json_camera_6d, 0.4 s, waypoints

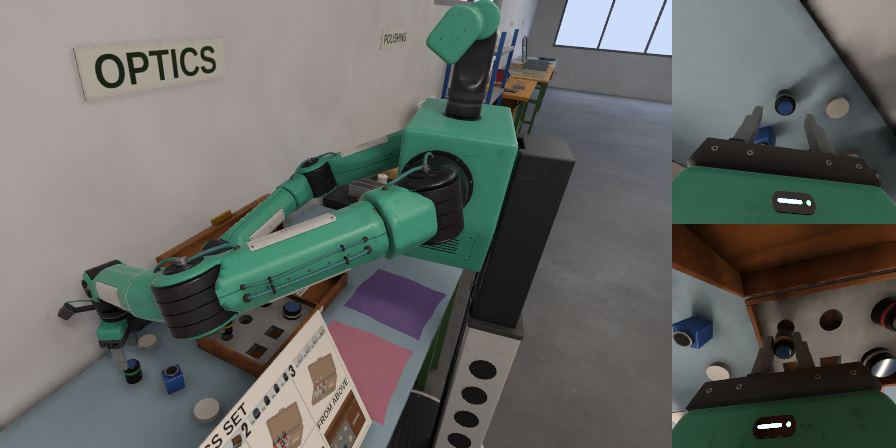R -287 259 1052, -7 87 48, 46 -40 79, 28. L -482 298 935, -6 87 49, -11 -49 86, 62. Base. Camera 829, 6 -87 -48
{"right": {"position": [-0.287, 0.259, 1.052], "rotation": [-0.886, -0.279, 0.371, 0.459, -0.399, 0.794], "gripper": 0.028}, "left": {"position": [-0.482, 0.298, 0.935], "rotation": [-0.992, 0.008, -0.128, -0.115, -0.494, 0.862], "gripper": 0.062}, "base": [0.000, 0.000, 0.000]}

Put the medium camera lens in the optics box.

{"right": {"position": [-0.288, 0.271, 1.059], "rotation": [-0.886, -0.280, 0.371, 0.458, -0.398, 0.795], "gripper": 0.000}, "left": {"position": [-0.482, 0.298, 0.935], "rotation": [-0.992, 0.008, -0.128, -0.115, -0.494, 0.862], "gripper": 0.062}, "base": [0.000, 0.000, 0.000]}
